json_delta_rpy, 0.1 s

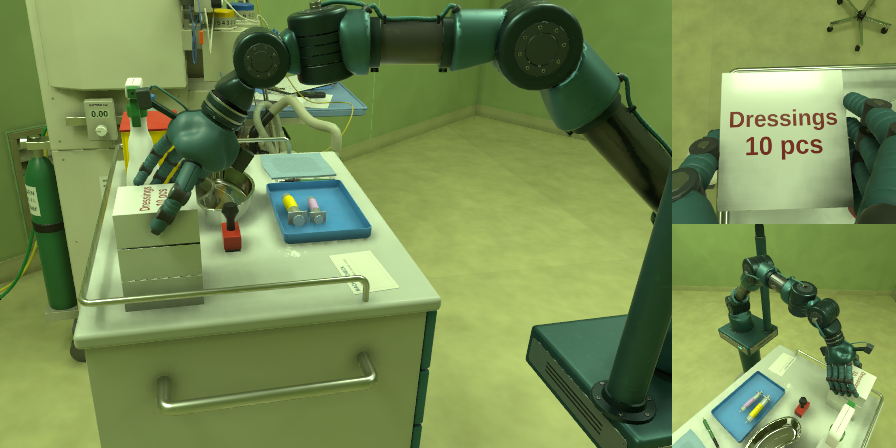R 190 814 1061, 1 57 -82, 100 -1 0, 100, tips 0 -60 145, 35 57 147, 12 58 147, -12 58 147, -35 58 147. Camera -635 776 1417, 87 -23 -43, -24 -97 4

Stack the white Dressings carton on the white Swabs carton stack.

{"arm": {"position": {"x": 0.0, "y": 0.0, "z": -0.5}, "grip": 0.68, "thumb": {"thumb_x": 0.0, "thumb_y": -5.1, "thumb_z": -0.5}, "index": {"index_x": 0.0, "index_y": 2.5, "index_z": -0.5}, "middle": {"middle_x": 0.0, "middle_y": 2.9, "middle_z": 0.0}, "ring": {"ring_x": 0.0, "ring_y": 2.9, "ring_z": 0.0}, "little": {"little_x": 0.0, "little_y": 2.9, "little_z": 0.0}}}
